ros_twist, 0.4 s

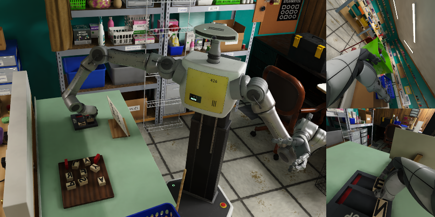R 177 -721 46, -27 -31 -91, -76 65 1, 23, tips 14 23 134, 16 76 135, 7 49 67, -11 47 60. L 484 437 468, 74 -67 12, -67 -70 24, 104, tips 9 10 133, 25 -112 135, 6 -113 135, -11 -113 131. Base. Camera 1507 389 1199, -77 -35 -53, -44 90 6

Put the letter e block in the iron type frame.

right_twist: {linear: {x: 0.000, y: 0.000, z: -0.022}, angular: {x: 0.00, y: 0.00, z: 0.00}}
right_gripper: {position: 0.008}
right_thumb: {thumb_x: 0.000, thumb_y: 0.000, thumb_z: 0.000}
right_index: {index_x: 0.000, index_y: 0.000, index_z: 0.000}
right_middle: {middle_x: 0.000, middle_y: 0.000, middle_z: 0.000}
right_ring: {ring_x: 0.000, ring_y: 0.000, ring_z: 0.000}
left_twist: {linear: {x: 0.000, y: 0.000, z: 0.000}, angular: {x: 0.00, y: 0.00, z: 0.00}}
left_gripper: {position: 0.104}
left_thumb: {thumb_x: 0.000, thumb_y: 0.000, thumb_z: 0.000}
left_index: {index_x: 0.000, index_y: 0.000, index_z: 0.000}
left_middle: {middle_x: 0.000, middle_y: 0.000, middle_z: 0.000}
left_ring: {ring_x: 0.000, ring_y: 0.000, ring_z: 0.000}
cmd_vel: {linear: {x: 0.000, y: 0.000}, angular: {z: 0.000}}
